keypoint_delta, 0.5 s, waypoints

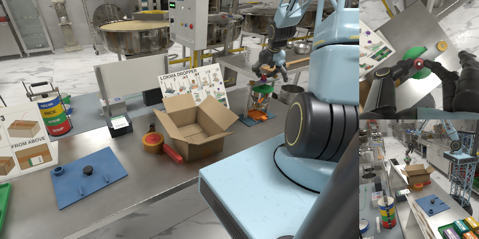R 442 397 1002, 12 87 48, 98 -1 -21, 22, tips 0 -25 176, 30 102 173, 0 20 177, -30 102 173. Camera 1470, -1 56 83, 100 3 0

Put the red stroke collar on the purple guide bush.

R500507500515499496486499502t500503499i500497502m500495499r500498501
